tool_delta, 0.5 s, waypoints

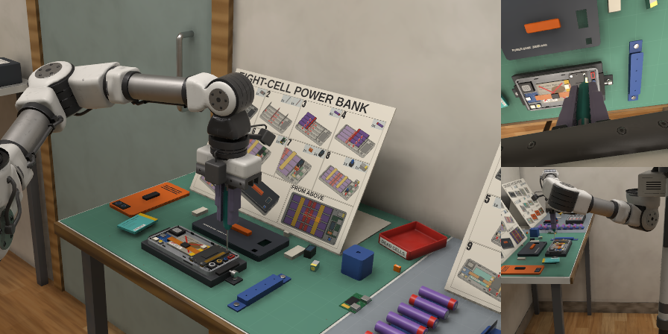R -24 515 1022, 0 100 0, 79 0 -62, 14. Base. Camera 1466, 1 38 92, 100 -3 0

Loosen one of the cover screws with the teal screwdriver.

R500500501500499368486 B500500500
